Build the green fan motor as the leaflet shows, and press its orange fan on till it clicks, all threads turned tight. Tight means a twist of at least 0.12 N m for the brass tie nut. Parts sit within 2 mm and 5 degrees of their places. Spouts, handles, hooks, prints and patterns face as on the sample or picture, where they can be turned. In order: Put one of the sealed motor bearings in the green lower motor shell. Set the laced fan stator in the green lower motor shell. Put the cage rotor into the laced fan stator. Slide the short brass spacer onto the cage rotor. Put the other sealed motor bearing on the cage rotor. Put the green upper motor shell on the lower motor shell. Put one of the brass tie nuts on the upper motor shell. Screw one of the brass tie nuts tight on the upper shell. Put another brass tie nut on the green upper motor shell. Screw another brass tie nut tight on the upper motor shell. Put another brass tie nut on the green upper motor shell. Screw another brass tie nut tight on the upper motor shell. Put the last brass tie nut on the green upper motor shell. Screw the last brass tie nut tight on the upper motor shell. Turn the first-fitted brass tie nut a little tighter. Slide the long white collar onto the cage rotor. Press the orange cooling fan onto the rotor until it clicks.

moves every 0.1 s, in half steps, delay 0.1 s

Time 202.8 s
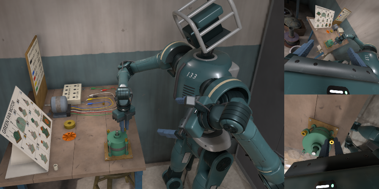C530 R480718532501600500572499570018e481666606 L520617419436543564550460577110e600652394

R500500500500392500500e490476501
R499500502500390500500
R500500500500392500500
R500500500500392500500
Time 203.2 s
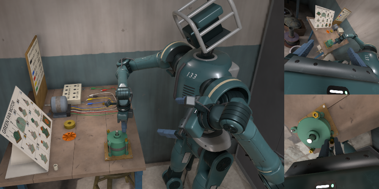C530 R480718532501600500500500600018e479661607 L520617419436543564550460577110e600652394

R500500500500390500500
R500500500500390500500
R500500500500392500500
R500500500500392500500
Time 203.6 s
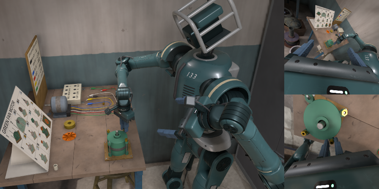C530 R480718532501600500426500567018e478658606 L520617419436543564550460577110e600652394

R500500500500390500500e493478500
R500500500500390500500
R500500500500390500500
R500500500500390500500
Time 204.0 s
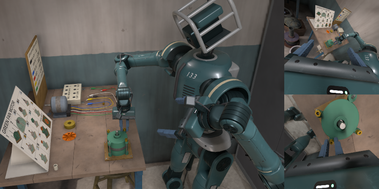C530 R480718532501600500400501491018e477654606 L520617419436543564550460577110e600652394

R500500500500392500500
R500500500500392500500
R500500500500390500500
R500500500500390500500
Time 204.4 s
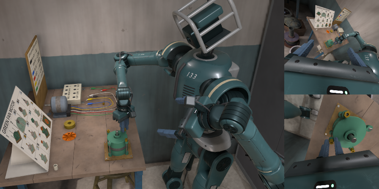C530 R480718532501600500440501420018e476652606 L520617419436543564550460577110e600652394

R500498500502392501500e493478496
R500500500502392501500
R500500500500390500500
R500500500501390498500
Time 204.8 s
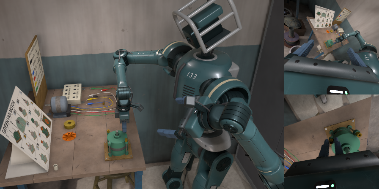C530 R480718532500600500519500402018e475648605 L520617419436543564550460577110e600652394

R500500500501390498500
R500500500500400500500
R500500500500438500500
R500500500500478500500
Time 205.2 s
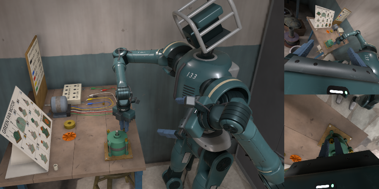C530 R480718532501600500585499447018e474646605 L520617419436543564550460577110e600652394

hold
hold
R500500500500526500489
R500500500500554500500
